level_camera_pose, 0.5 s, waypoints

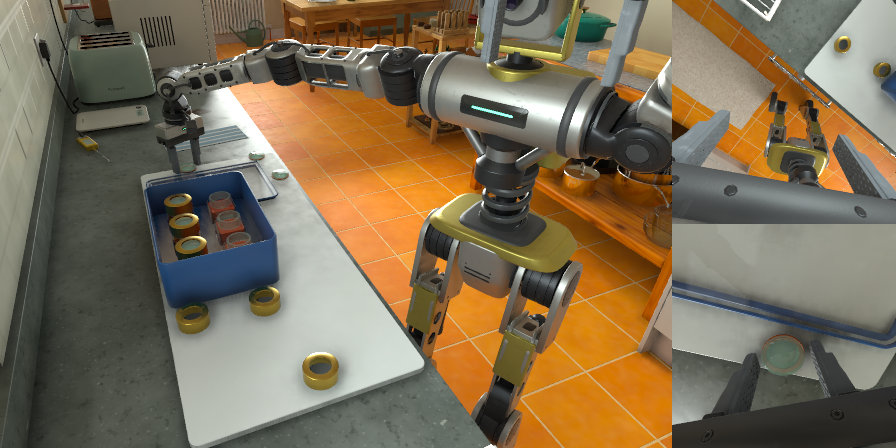R -395 583 1187, 0 100 0, -64 0 -77, 54. L 206 134 499, 0 100 0, -74 0 67, 110. Base. Camera 615, 0 54 84, 100 1 0
R401646547500600500436500423054 L551534375500600500426500567110 B500500500

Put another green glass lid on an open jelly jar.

R401646547500600500436500423014
